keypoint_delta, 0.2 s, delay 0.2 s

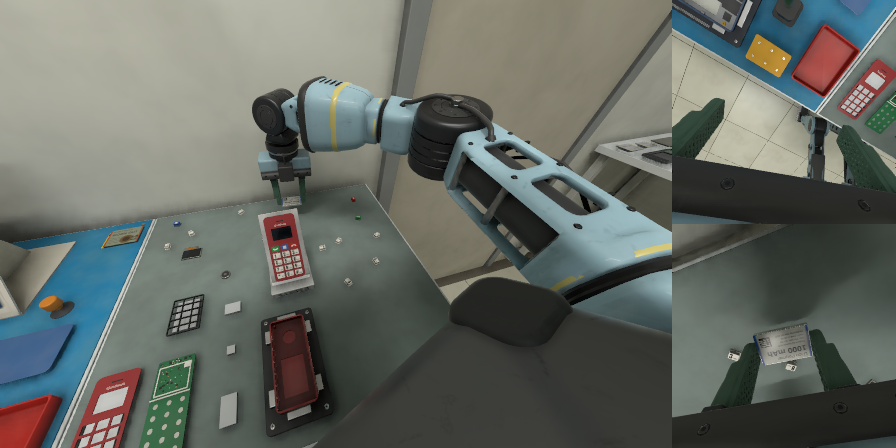R -116 347 469, -1 100 0, 98 0 19, 49. L -454 196 -68, 0 100 0, 82 0 57, 110. Base. Head -35 43. Camera 409, 0 68 73, 100 0 0

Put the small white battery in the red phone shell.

R538478496513501481490500517 L500500500 B500500500
